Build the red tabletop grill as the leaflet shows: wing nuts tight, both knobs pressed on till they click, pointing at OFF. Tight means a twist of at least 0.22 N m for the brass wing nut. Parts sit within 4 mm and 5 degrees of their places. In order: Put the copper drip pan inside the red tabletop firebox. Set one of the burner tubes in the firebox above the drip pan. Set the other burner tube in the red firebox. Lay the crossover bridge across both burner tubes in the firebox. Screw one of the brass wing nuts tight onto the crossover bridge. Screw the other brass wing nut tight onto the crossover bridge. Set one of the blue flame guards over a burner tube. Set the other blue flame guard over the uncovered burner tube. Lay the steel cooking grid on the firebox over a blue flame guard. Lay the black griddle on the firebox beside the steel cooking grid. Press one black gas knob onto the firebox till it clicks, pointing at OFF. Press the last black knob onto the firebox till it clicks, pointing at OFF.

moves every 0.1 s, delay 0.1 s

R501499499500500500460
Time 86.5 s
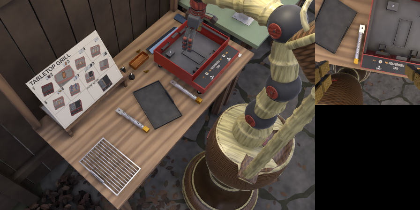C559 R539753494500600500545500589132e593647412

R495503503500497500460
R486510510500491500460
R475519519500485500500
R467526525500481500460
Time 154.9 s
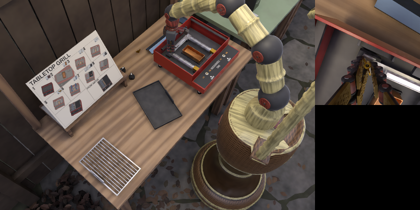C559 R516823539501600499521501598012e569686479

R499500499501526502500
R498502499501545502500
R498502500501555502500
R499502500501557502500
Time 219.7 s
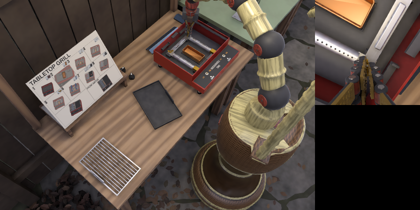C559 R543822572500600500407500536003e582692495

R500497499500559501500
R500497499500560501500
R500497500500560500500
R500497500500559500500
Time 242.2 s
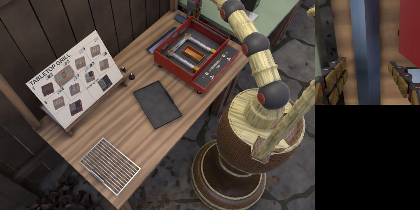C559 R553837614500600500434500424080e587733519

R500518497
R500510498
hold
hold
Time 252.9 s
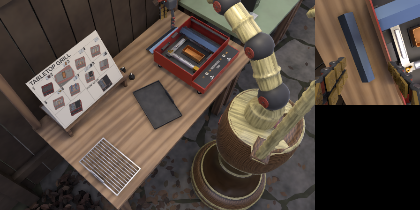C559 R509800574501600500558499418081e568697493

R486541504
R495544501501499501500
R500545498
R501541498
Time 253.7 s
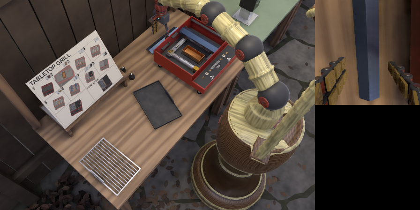C559 R501832577500600499573499432081e560719500

hold
R501499498
hold
hold
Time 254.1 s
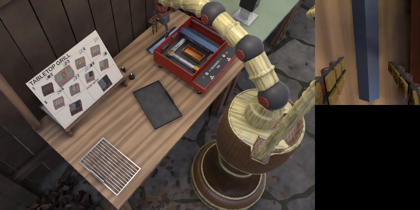C559 R502832577500600500573500431081e560719500

R501498499
hold
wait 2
R506506504
R511514509
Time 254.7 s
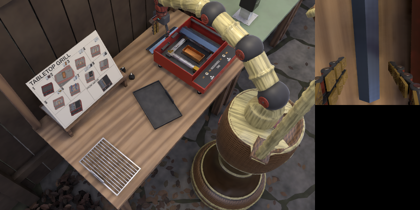C559 R502832577500600500573500431081e560719501

R512520509
R506518505
R502517500
R501516498
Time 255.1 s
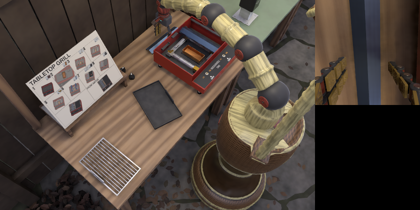C559 R505840581500600499573499431081e561726503

R501510498
hold
R501498499
R501498498
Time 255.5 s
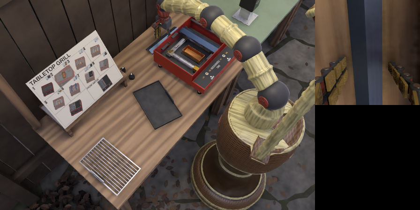C559 R505844581500600500573500431081e561727504

hold
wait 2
R501496498
hold
hold
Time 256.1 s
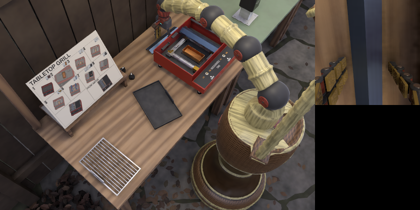C559 R505844580500600500573500431081e561727504

hold
R500498499
hold
R501498499501500500460
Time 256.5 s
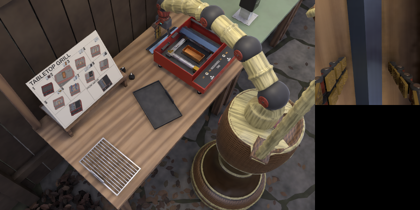C559 R505844580500600500573500431081e561727504

R501498498501500500460
R501497498500500500460
hold
hold
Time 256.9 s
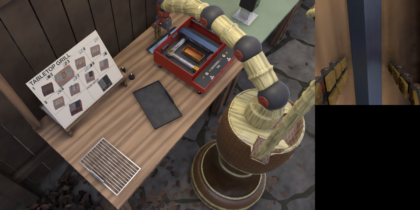C559 R505844580500600500573500431079e561727503

R501499498500500500460
R500498498500500500460
R500498498500500500460
R500498499501500501490
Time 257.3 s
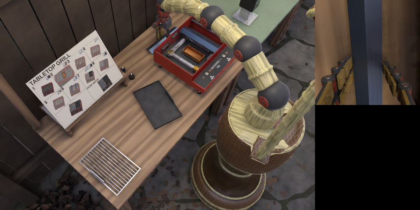C559 R505844580500600500573499431056e560727504

R501498499501500501490
R501498499500500500490
hold
hold
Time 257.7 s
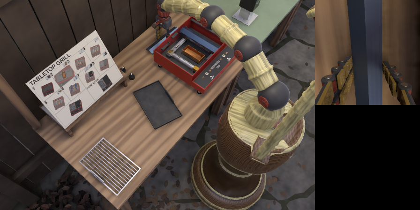C559 R505844580500600500573500431056e561727504

hold
hold
R501482498
R501466498
R500450499
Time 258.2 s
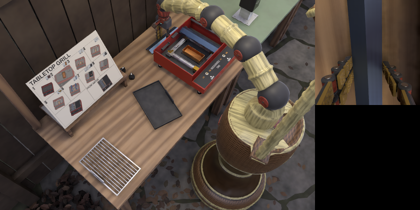C559 R505841580500600500573500431056e561723503

R501447498
R501446498
R501447498
R501447497
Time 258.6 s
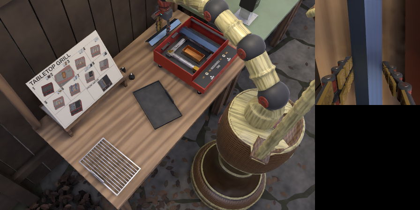C559 R505820580500600500573500431056e563711499

R503448494500501500500
R507457486500508500500
R511468479500517500500
R514479471499523500500
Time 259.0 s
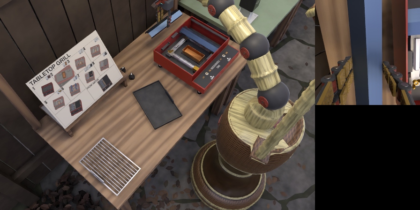C559 R507803577500600501568501426056e567698494

R515485468499526500500
R517490465499527499500
R517492464500528499500
R517494463500528500500
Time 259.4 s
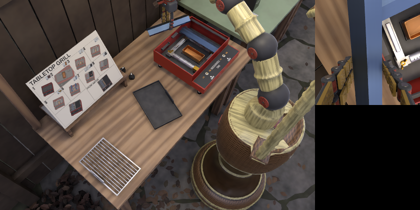C559 R513798564500600500536500407056e572685484

R517496463499527500500
R518496464499527500500
R518497464499527500500
R518498463500528500500
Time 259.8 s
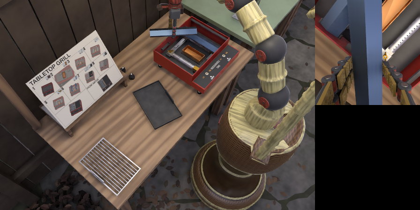C559 R520797550500600501497501400056e578676475

R518498463499528500500
R517497463499527500500
R517498464499527500500
R516499466500527499500
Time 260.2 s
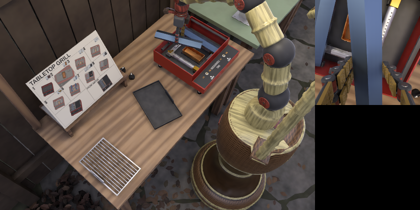C559 R527797535499600500459500409056e583668465

R515503470499524499500
R510512480499515500500
R505521490499506500500
R502518496
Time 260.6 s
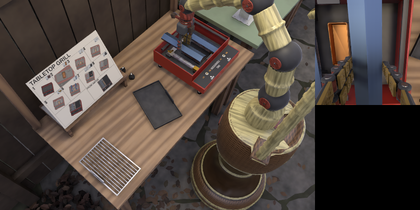C559 R532799526500600500436500423056e585666461

hold
hold
hold
hold
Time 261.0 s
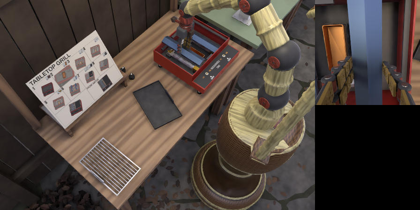C559 R532804525500600500435500424056e584668463

hold
hold
R500499500
hold
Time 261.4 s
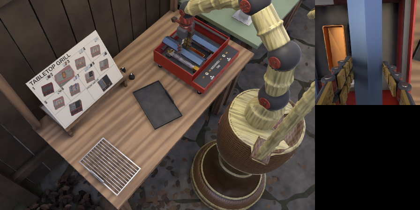C559 R532804525500600500435500424056e584668463

hold
hold
R502499497499500498500
R504500497498500497500
R502504498498500497500
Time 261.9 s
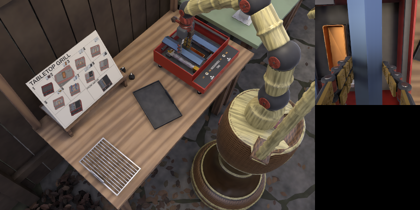C559 R533805525502600499435500424056e583669464

R500507500
R499506500
R499503500
R499504499502500502500
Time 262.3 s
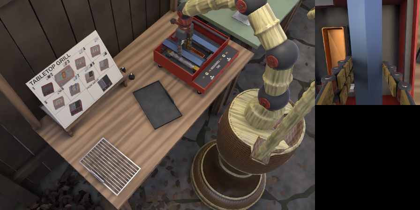C559 R533808525504600497435500424056e582670465

R501510498502500503500
R501514498502500503500
R501515499
R501512499
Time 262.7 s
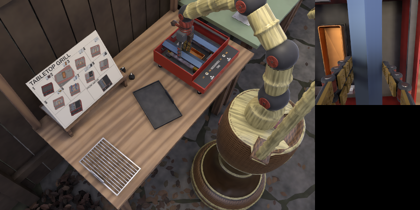C559 R533812525501600499435500424056e582671466

R501509499501500500500
R501507499
R501505498
hold
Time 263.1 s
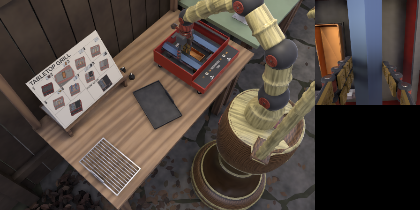C559 R533817525500600500435500424056e580674468

hold
R500499499500500500514
hold
hold
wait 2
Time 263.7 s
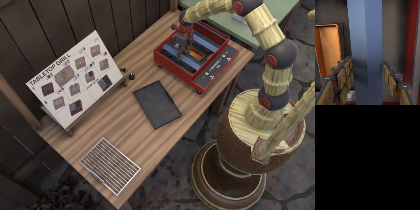C559 R533818525500600500435500424056e580674468

hold
hold
hold
R501496499
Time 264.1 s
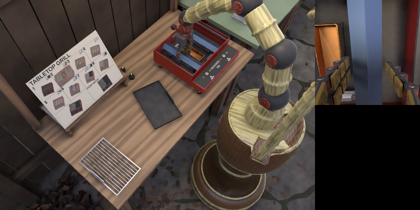C559 R533818525500600500435500424070e580674468

R501482499
R501466499
R500457499
R501461497
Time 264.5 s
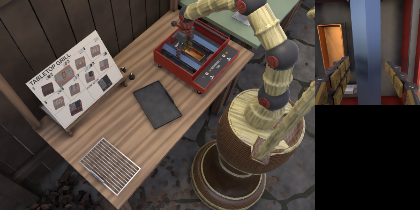C559 R533807525500600500435500424070e583669464

R500476498500500500500
R500490499
hold
hold
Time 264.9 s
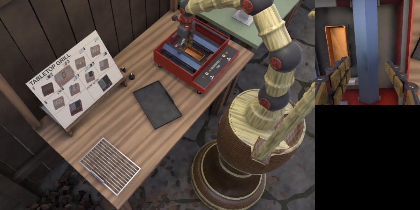C559 R533801525500600500435500424070e585667461

hold
hold
hold
R502498498
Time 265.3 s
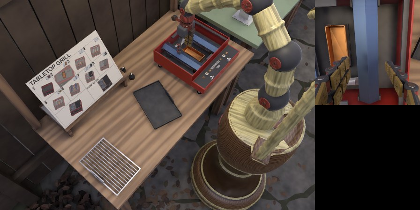C559 R533802525500600500435500424070e585667461

hold
hold
hold
R492498485500493500462
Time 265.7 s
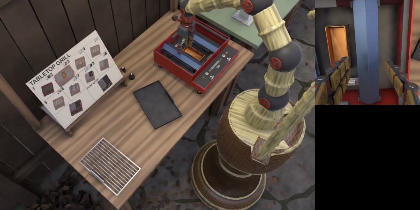C559 R533801525500600500435500424070e585667461

R483498471500486500500
R474498457500479500500
R471498451500476500500
R470499448500474500500
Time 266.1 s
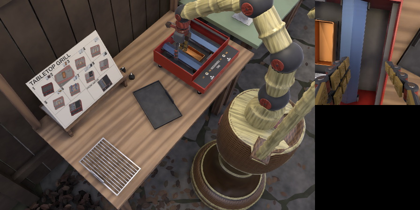C559 R524801510500600501457501410066e582665454

R470499449499474501500
R470499449499474501500
R470500449499474500500
R469500449499474500500
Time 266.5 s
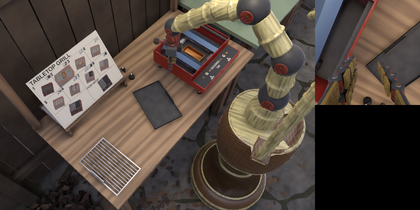C559 R513802492500600501488501401037e579664448

R469501450499474500500
R469503450499474501500
R470504450499473501500
R471505450499473501500
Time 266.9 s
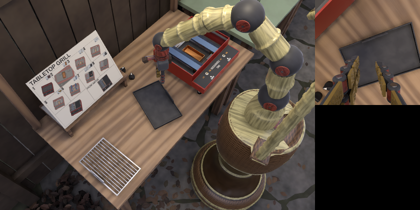C559 R500803472501600501524501403032e573665440

R471506450499474501500
R470507450499474500500
R470508451499474500500
R470509451499474500500
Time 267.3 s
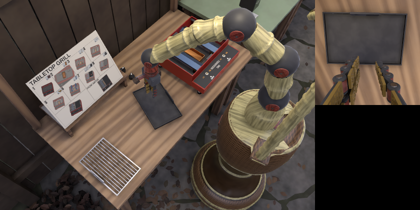C559 R488806451501600501558501419032e566667432

R471510451499474501500
R471510451499474501500
R471509451499474501500
R470509451499474501500
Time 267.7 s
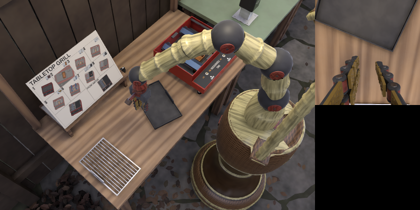C559 R474811429501600501586500449032e554674422

R470510451499474501500
R470510452499474500500
R471509452499474500500
R471509451499474501500
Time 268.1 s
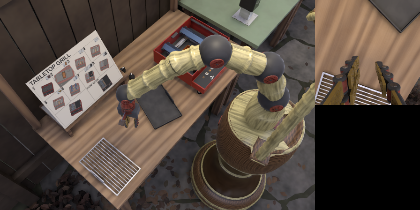C559 R462816409501600501599499483032e544682413

R471509451499474501500
R471510451499473501500
R470510452499473501500
R470509452499474501500
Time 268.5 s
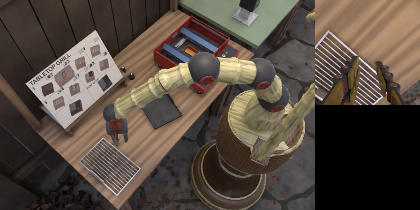C559 R451820391501600501599499516032e538689406

R470509452499474501500
R471509451499474501500
R472509451499474501500
R472509452499475501500
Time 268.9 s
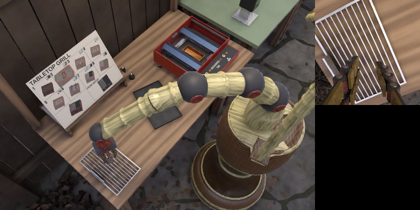C559 R438824371501600501586499550032e529702395

R473509455499476501500
R478507464499480501500
R485504474499485501500
R493500487
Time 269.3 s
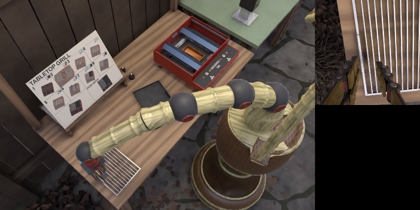C559 R428828354501600501567499574032e522719386

hold
R502497501500500501500
hold
hold
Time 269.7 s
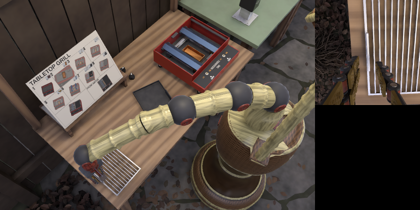C559 R427829352500600500564500577032e521722384

R496507506
R492515511
R493521511
R496519506
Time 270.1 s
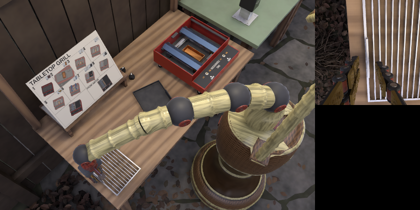C559 R424834355500600500564499577032e518729385

R500517503
R502515501
R502509501
hold
